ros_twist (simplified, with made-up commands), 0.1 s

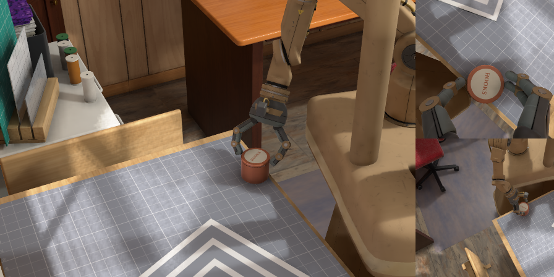R 99 312 54, -44 38 -81, 52 84 12, 62, tips 0 -39 117, 10 38 117, -10 38 118. Camera -994 579 943, 79 -12 -60, -17 -98 -3

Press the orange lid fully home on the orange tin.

twist: {linear: {x: 0.010, y: 0.005, z: 0.032}, angular: {x: 0.00, y: 0.00, z: 0.00}}
gripper: {position: 0.062}
thumb: {thumb_x: 0.000, thumb_y: 0.000, thumb_z: 0.000}
index: {index_x: 0.000, index_y: 0.000, index_z: 0.000}
middle: {middle_x: 0.000, middle_y: 0.000, middle_z: 0.000}
